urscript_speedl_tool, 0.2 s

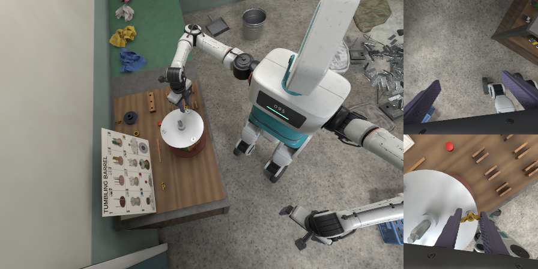R -178 938 570, 0 100 1, 55 0 83, 37. L 290 923 2, 0 100 0, -76 0 65, 128. Base. Camera 1163, -9 91 40, 100 10 0

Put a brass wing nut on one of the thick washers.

speedl(in_tool([-0.023, 0.002, 0.009, 0.04, -0.01, 0.00]), a=5) # right
rq_move(201) # right
speedl(in_tool([0.000, 0.000, 0.000, 0.00, 0.00, 0.00]), a=5) # left
rq_move(0) # left
set_base([0.000, 0.000, 0.00])
